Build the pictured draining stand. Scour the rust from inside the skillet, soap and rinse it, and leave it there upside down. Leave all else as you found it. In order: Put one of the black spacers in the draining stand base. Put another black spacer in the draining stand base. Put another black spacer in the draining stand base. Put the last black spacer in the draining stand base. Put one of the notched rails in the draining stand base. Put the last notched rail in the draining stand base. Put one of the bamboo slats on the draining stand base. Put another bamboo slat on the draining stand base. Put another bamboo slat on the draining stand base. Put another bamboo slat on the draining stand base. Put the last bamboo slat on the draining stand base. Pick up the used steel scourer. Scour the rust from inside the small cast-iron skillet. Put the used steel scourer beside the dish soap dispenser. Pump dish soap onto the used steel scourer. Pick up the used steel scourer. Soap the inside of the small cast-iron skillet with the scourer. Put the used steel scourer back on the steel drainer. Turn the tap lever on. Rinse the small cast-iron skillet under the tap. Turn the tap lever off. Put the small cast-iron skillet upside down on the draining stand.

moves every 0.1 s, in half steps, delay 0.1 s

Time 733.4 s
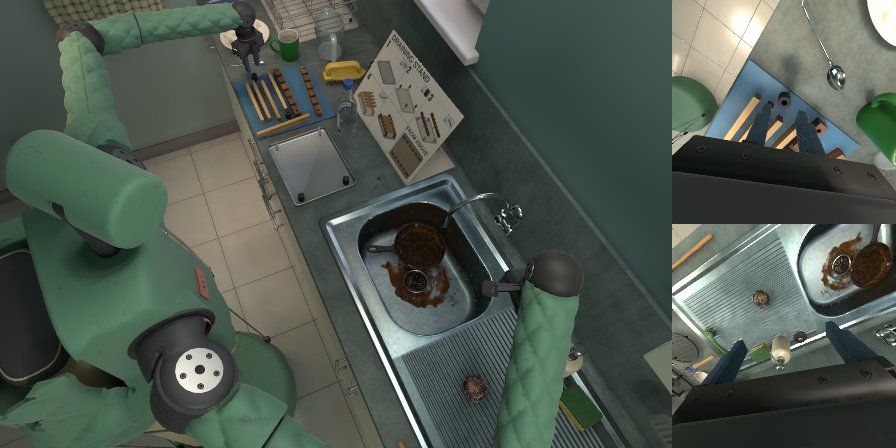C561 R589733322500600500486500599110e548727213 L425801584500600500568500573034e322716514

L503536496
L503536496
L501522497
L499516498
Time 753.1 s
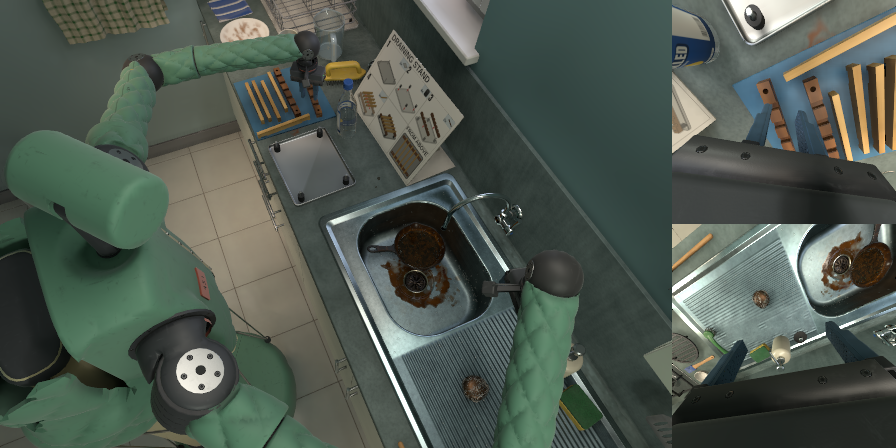C561 R589733322500600500486500599110e548727213 L478799548500600500401500514034e355748517

L504506565503444501500
L506504551503456501500
L504498529502472499500
L501496511
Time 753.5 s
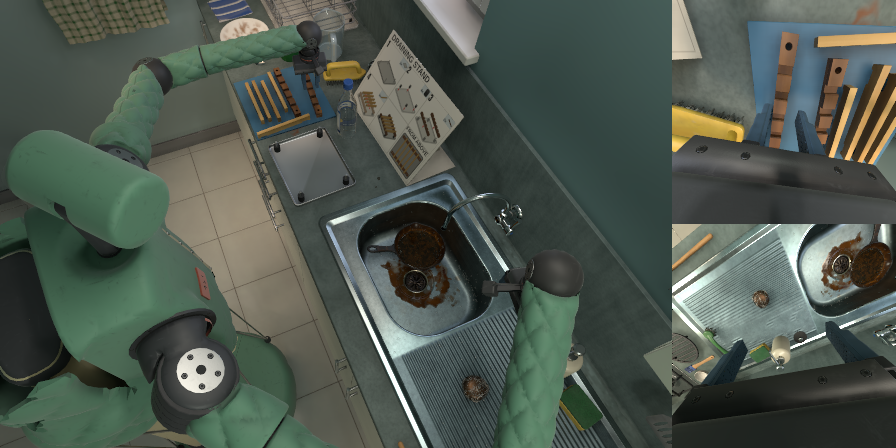C561 R589733322500600500486500599110e548727213 L479801561500600500403500476034e360750516

hold
hold
hold
hold
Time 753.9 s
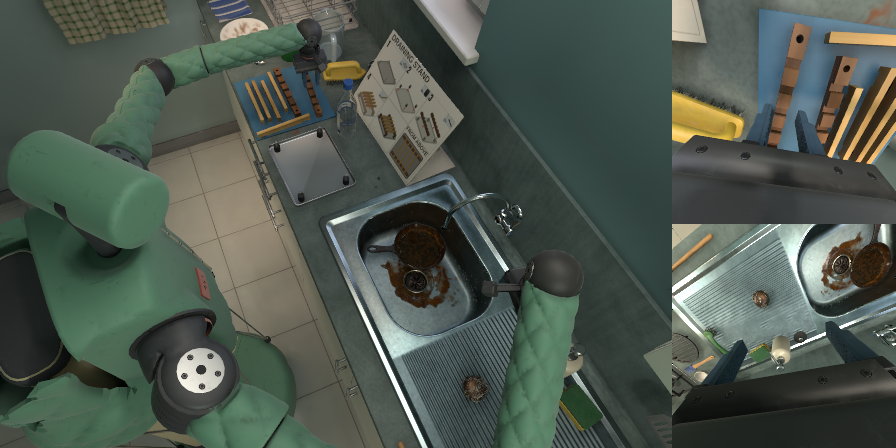C561 R589733322500600500486500599110e548727213 L479801562500600500403500474034e360750516

L499496498
hold
L499494498
hold
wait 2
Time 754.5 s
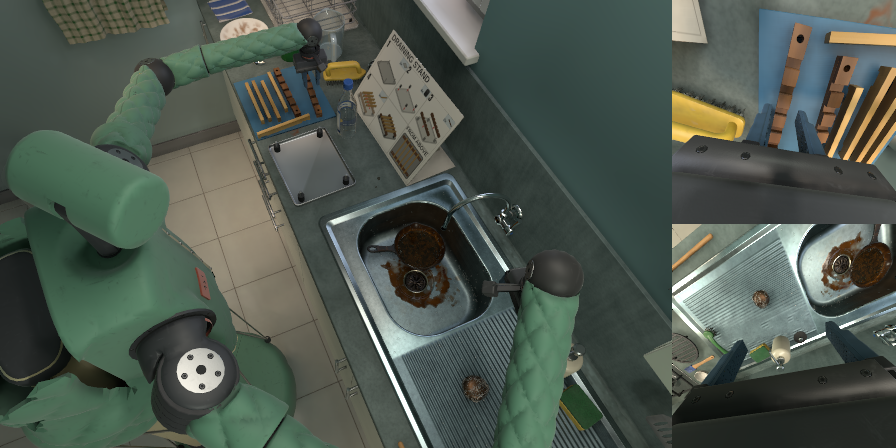C561 R589733322500600500486500599110e548727213 L479801562500600500403500474034e360750516

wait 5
L498518496
L500540496
L500544496
L499536498
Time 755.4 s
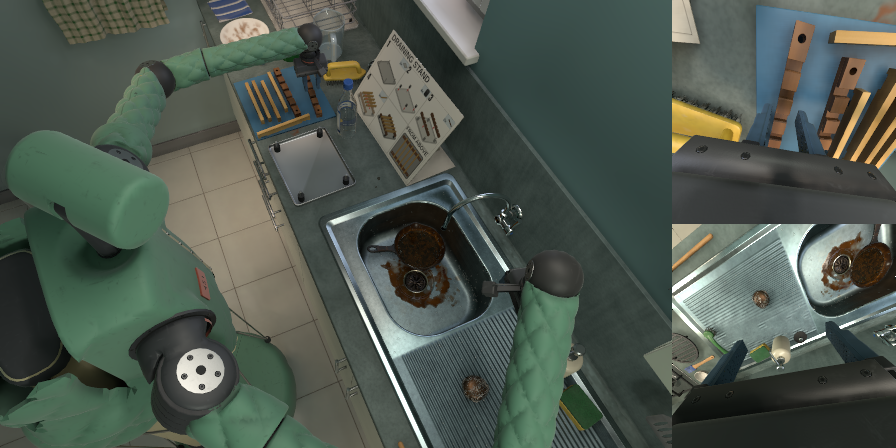C561 R589733322500600500486500599110e548727213 L480808561500600500403500474034e361753515

L498530496500500500500
L498526496
L499514498
hold
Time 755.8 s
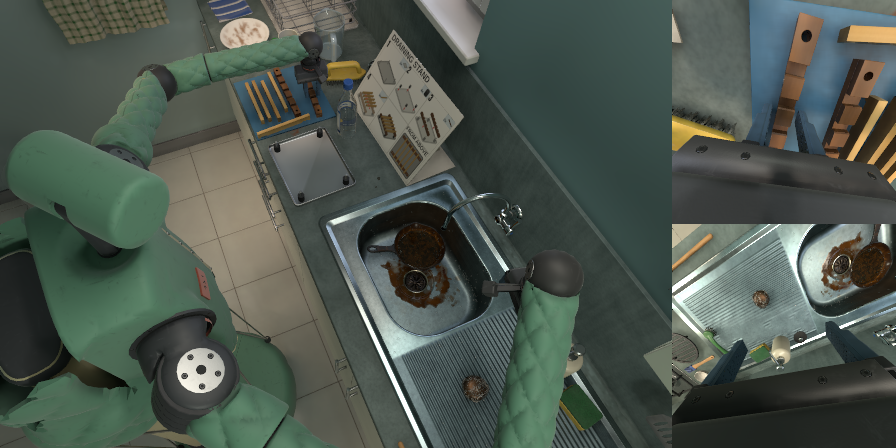C561 R589733322500600500486500599110e548727213 L480813561500600500403500474034e361755515

hold
L498496496500500500466
hold
hold
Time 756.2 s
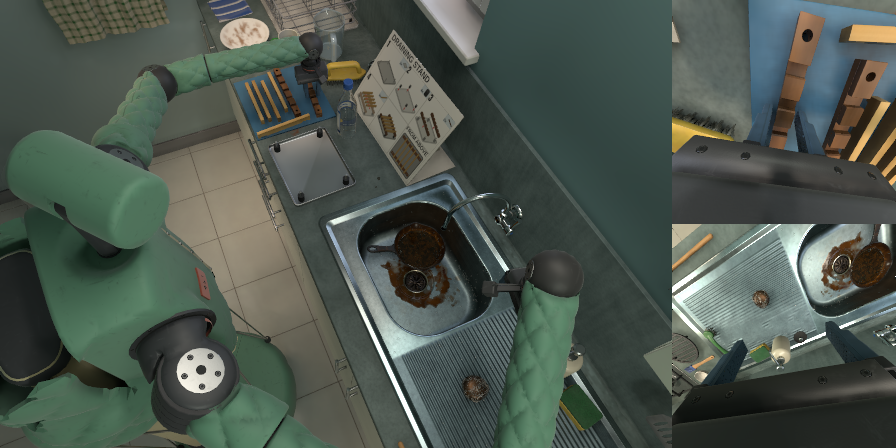C561 R589733322500600500486500599110e548727213 L480814561500600500403500474022e361755515

hold
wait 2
L499474498
L499452494
L504434478e513482507
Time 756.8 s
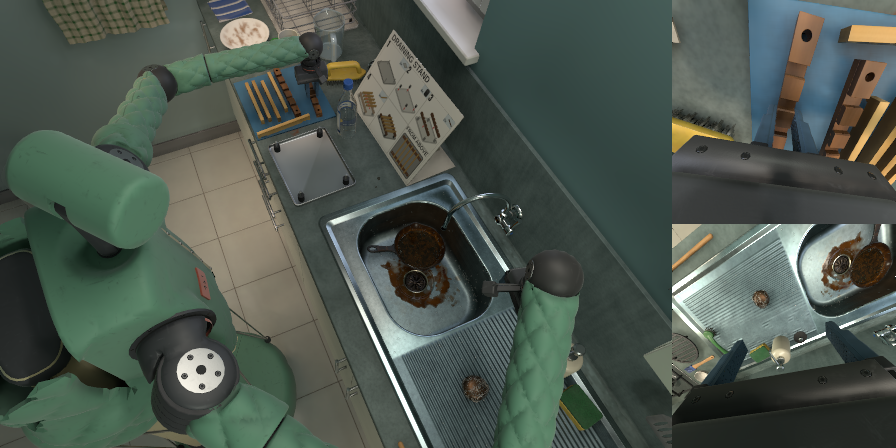C561 R589733322500600500486500599110e548727213 L480811561500600500403500474021e361754515

L508436458
L505450430500498500500
L502472407500496500500
L497488398500494500500
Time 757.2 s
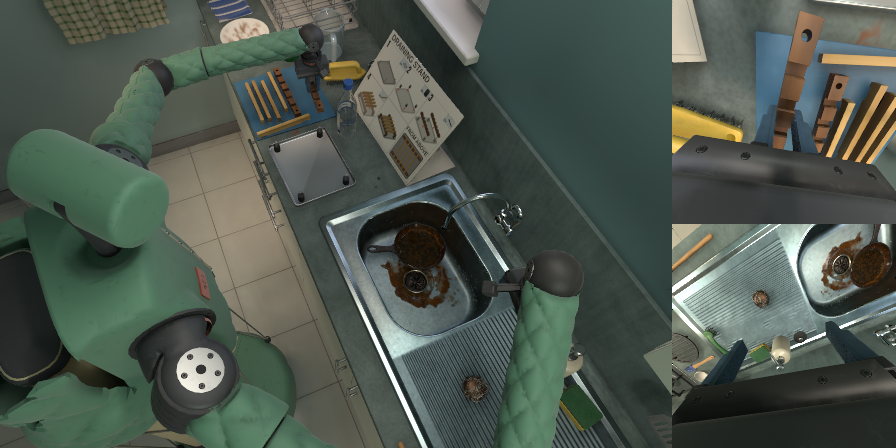C561 R589733322500600500486500599110e548727213 L481800551500600500404500473021e358750516

L495494397
L494496395498496501500
L495498393498494501500
L500498394500494500500
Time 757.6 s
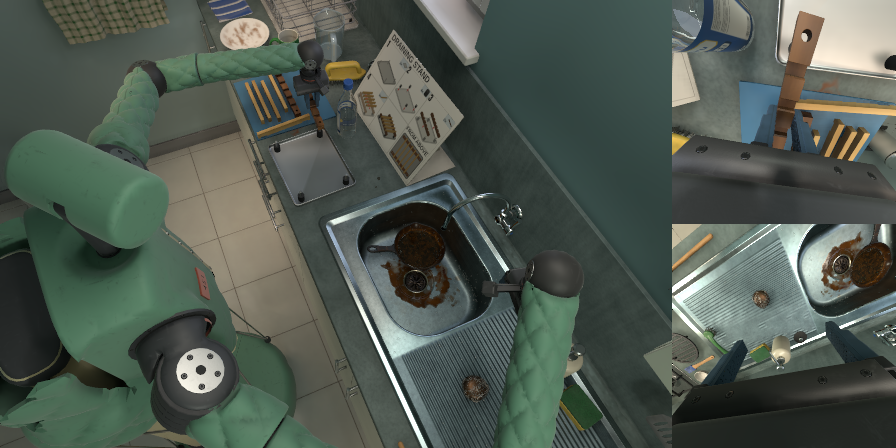C561 R589733322500600500486500599110e548727213 L480799529500600500405500470021e354752515

L510498396500494500500e522522495
L522496399498494501500
L534496404498494501500
L547498411500494500500
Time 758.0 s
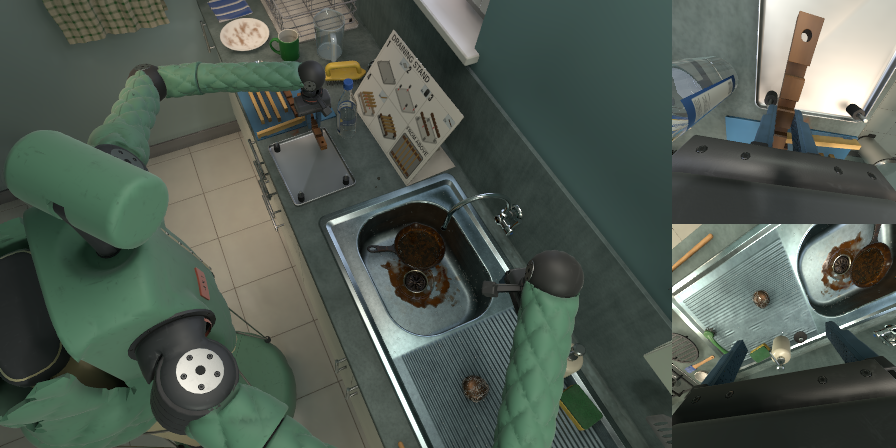C561 R589733322500600500486500599110e548727213 L484799508500600500406500465021e359757513

L559498418500494500500
L572496430500496500500
L579496444500496500500
L571496459
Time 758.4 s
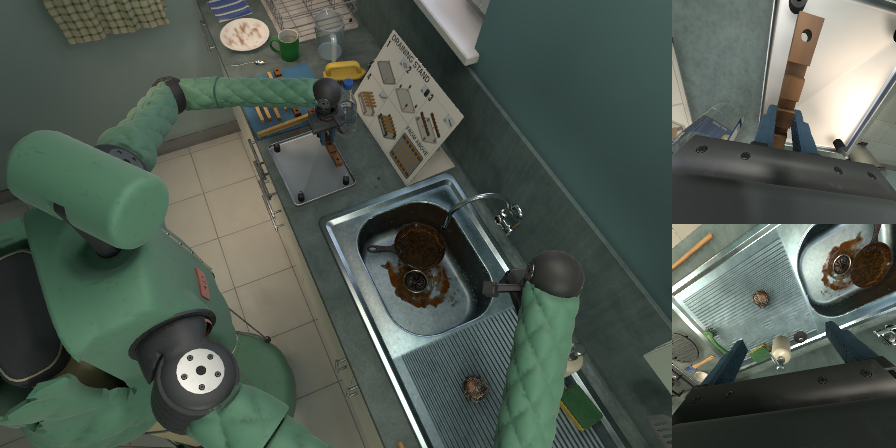C561 R589733322500600500486500599110e548727213 L497799491499600500408499462021e377767510

L557496471499498498500
L529496485
L506498495
hold
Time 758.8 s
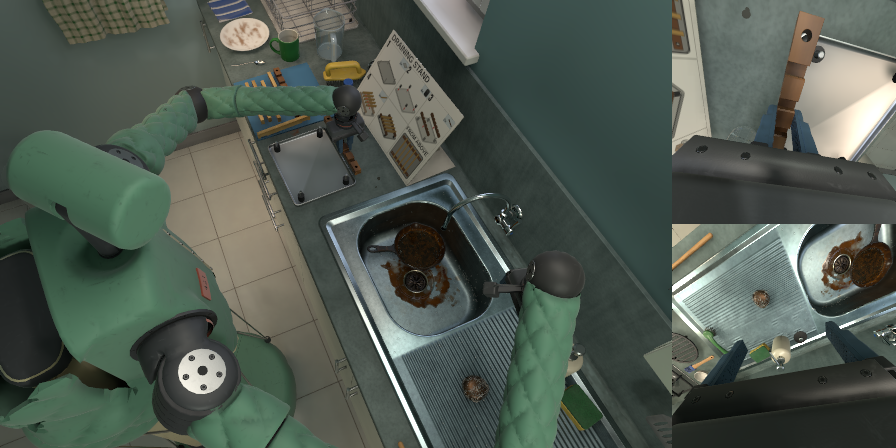C561 R589733322500600500486500599110e548727213 L508799486500600500408500460021e385770508

hold
hold
hold
L498498501
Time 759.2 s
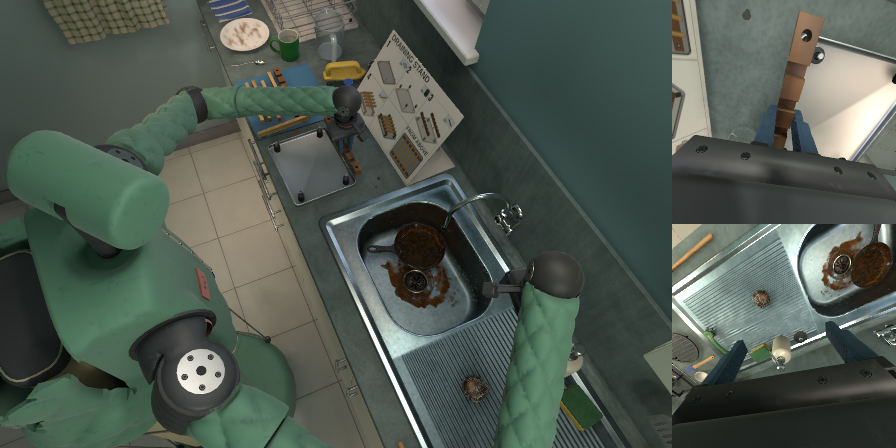C561 R589733322500600500486500599110e548727213 L508799486500600500408500460021e386770508

L496498502
L495498503
hold
hold
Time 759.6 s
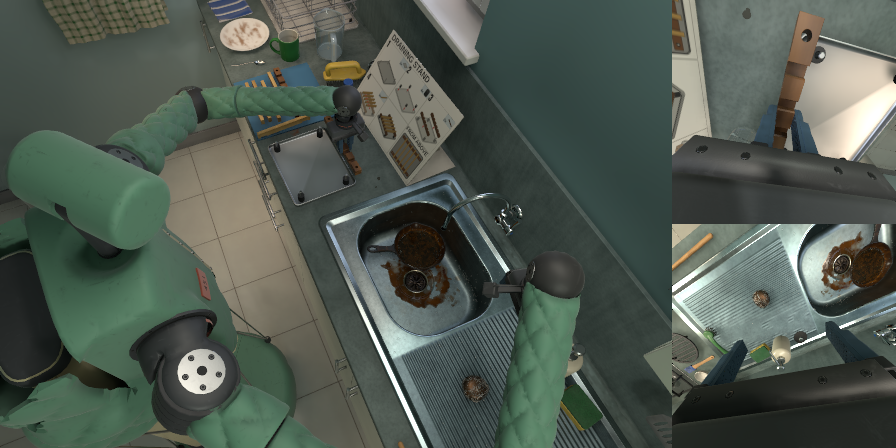C561 R589733322500600500486500599110e548727213 L507800487500600500408500460021e385770508

hold
hold
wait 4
L479500497
L460504496e473494505
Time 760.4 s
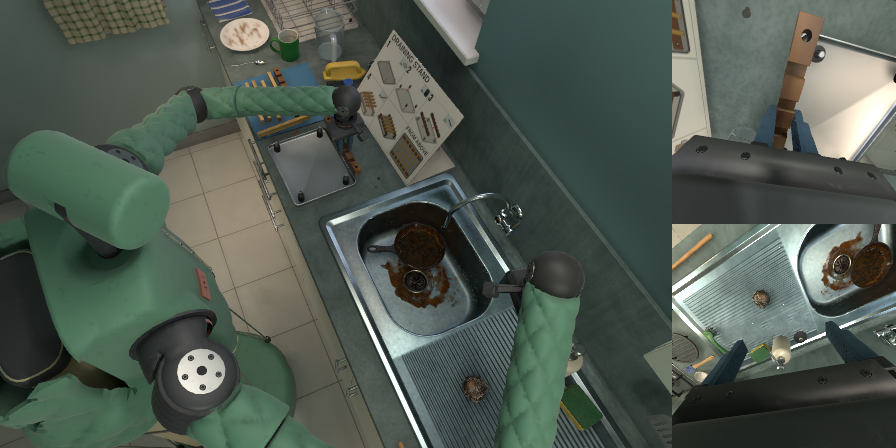C561 R589733322500600500486500599110e548727213 L506800486500600500408500460021e384770508

L455508496502498499500e470492506
L469508496
L481512498500500500500
L494514501
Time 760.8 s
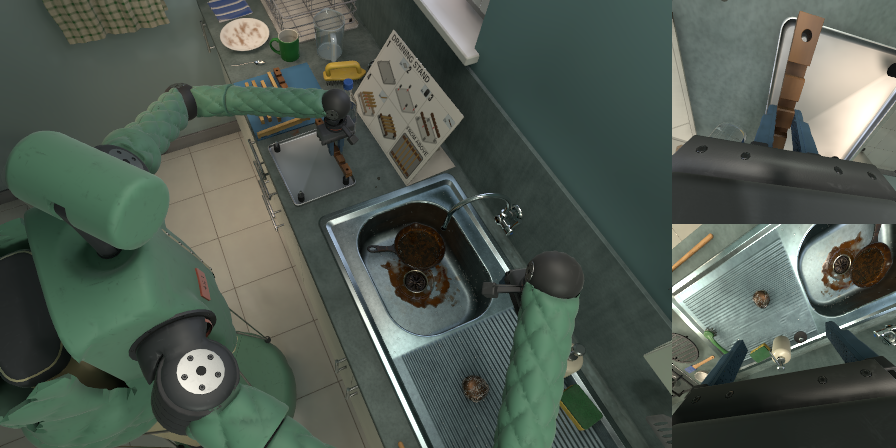C561 R589733322500600500486500599110e548727213 L500802486500600500408500460021e377768509

L498520501
L499524498
L499520498
L497514499
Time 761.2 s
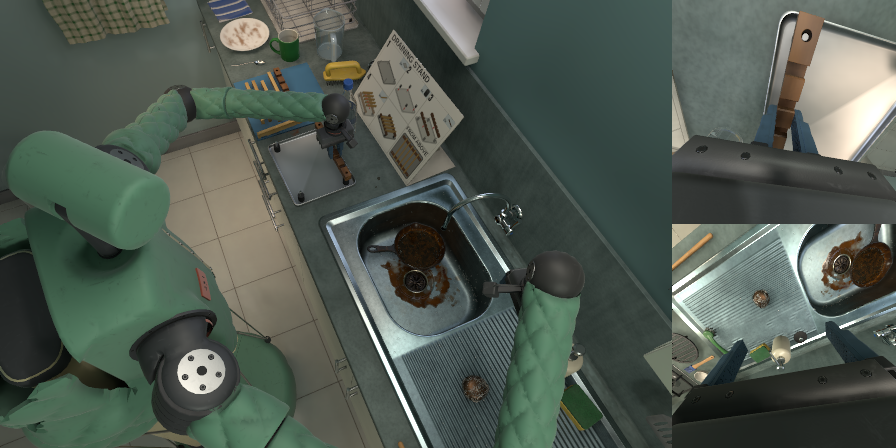C561 R589733322500600500486500599110e548727213 L500807486500600500408500460021e376770508

L497508499
hold
hold
hold
L498498501
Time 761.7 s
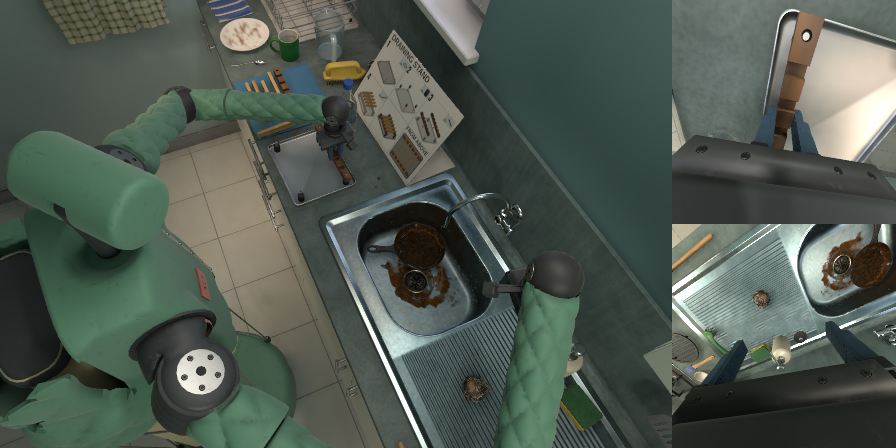C561 R589733322500600500486500599110e548727213 L500808486500600500408500460021e376770508

hold
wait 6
L497498499500500500519
hold
hold
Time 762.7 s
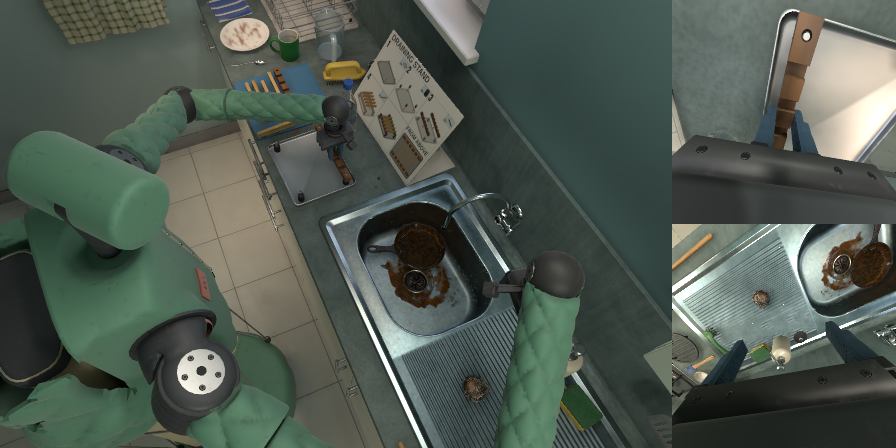C561 R589733322500600500486500599110e548727213 L500808486500600500408500460039e376770508

hold
L498492501
L498472501
L496450502
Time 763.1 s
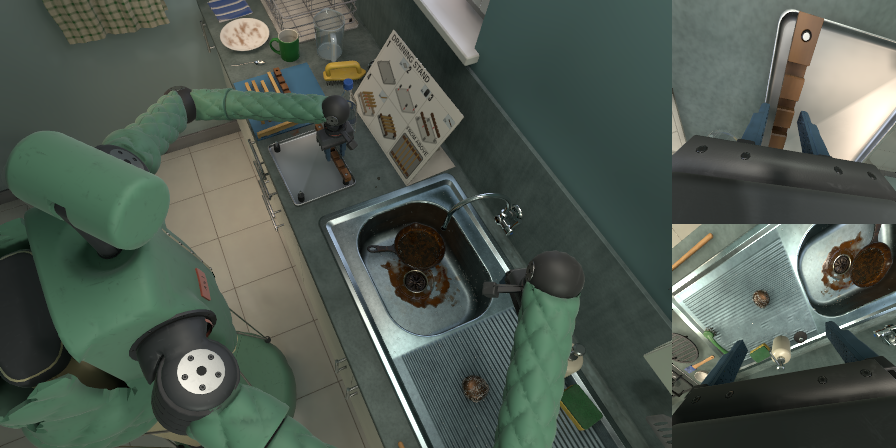C561 R589733322500600500486500599110e548727213 L500806486500600500408500460040e376770508

L493436508
L486438521500500500497
L471462549500500500497
L455488575
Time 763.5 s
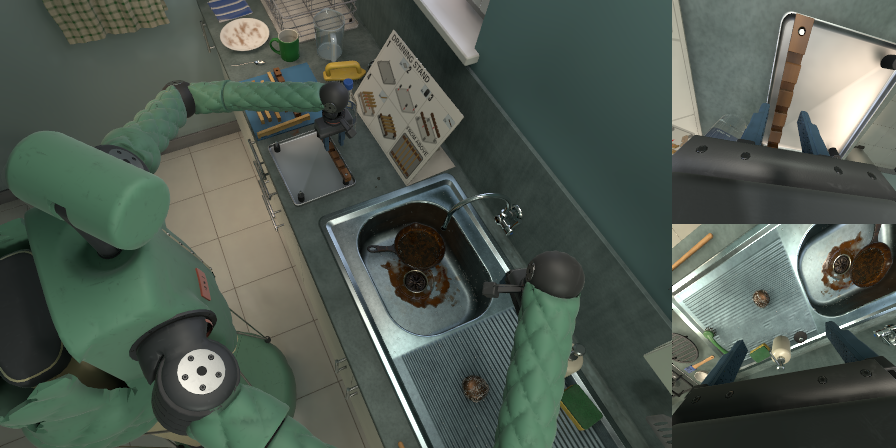C561 R589733322500600500486500599110e548727213 L497795491500600500408500460037e374764511

L447504590
L448504592500502500500
L447506590e450464512
L447506590500502500497
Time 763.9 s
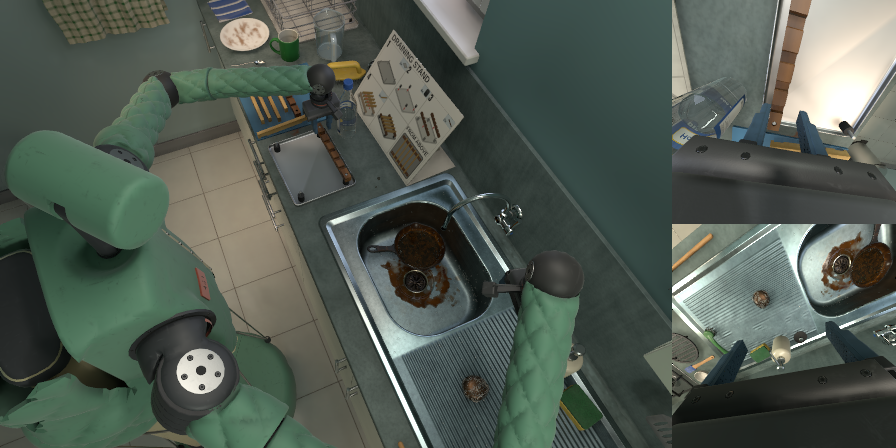C561 R589733322500600500486500599110e548727213 L486797510500600500408500461037e360756514

L451504588
L449504589
L447506590
L450504586502502499497
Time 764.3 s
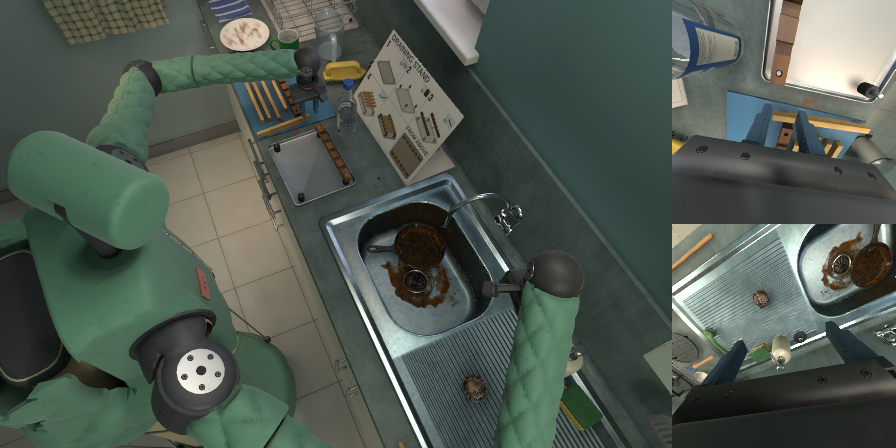C561 R589733322500600500486500599110e548727213 L476798529500600500408500462034e350749515

L449504589
L449504589
L448504587
L448504587
